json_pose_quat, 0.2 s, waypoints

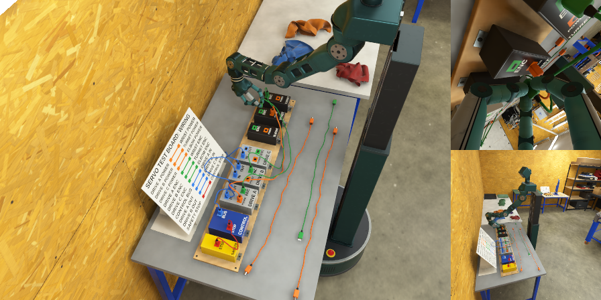R 421 -104 119, -75 12 -64, -66 -12 74, 9, tips 0 -5 145, 14 8 151, -15 8 150. Base. Camera 19 1257 1556, 25 -57 -78, -94 -34 -5
{"arm": {"position": [0.421, -0.104, 0.119], "rotation": [0.235, 0.661, -0.620, -0.350], "gripper": 0.009, "thumb": [0.000, -0.005, 0.145], "index": [0.014, 0.008, 0.151], "middle": [-0.015, 0.008, 0.150]}, "base": [0.000, 0.000, 0.000]}

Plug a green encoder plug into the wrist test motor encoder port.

{"arm": {"position": [0.422, -0.104, 0.116], "rotation": [0.236, 0.662, -0.622, -0.346], "gripper": 0.000, "thumb": [0.000, -0.006, 0.146], "index": [-0.004, -0.003, 0.140], "middle": [0.003, -0.002, 0.140]}}
